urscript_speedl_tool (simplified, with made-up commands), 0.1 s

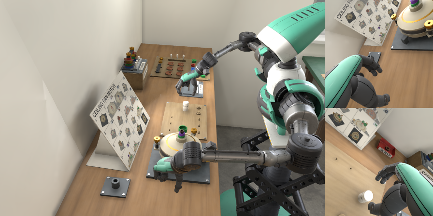R 156 821 1504, 0 100 -1, -99 0 10, 52, tips 15 13 124, 24 80 125, 6 80 125, -10 40 66, -21 39 59. L 50 774 787, 1 100 -1, 62 -1 -78, 52, tips 15 -13 124, 23 -80 125, 6 -80 125, -10 -40 66, -21 -39 59. Base. Camera 926, 2 52 85, 100 -3 0

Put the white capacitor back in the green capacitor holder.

right: speedl(in_tool([-0.009, -0.002, 0.088, 0.00, 0.00, 0.00]), a=5)
right: rq_move(118)
right: set_thumb([0.000, 0.000, 0.000])
right: set_index([0.000, 0.000, 0.000])
right: set_middle([0.000, 0.000, 0.000])
right: set_ring([0.000, 0.000, 0.000])
right: set_little([0.000, 0.000, 0.000])
left: speedl(in_tool([0.000, 0.000, 0.000, 0.00, 0.00, 0.00]), a=5)
left: rq_move(117)
left: set_thumb([0.000, 0.000, 0.000])
left: set_index([0.000, 0.000, 0.000])
left: set_middle([0.000, 0.000, 0.000])
left: set_ring([0.000, 0.000, 0.000])
left: set_little([0.000, 0.000, 0.000])
set_base([0.000, 0.000, 0.00])
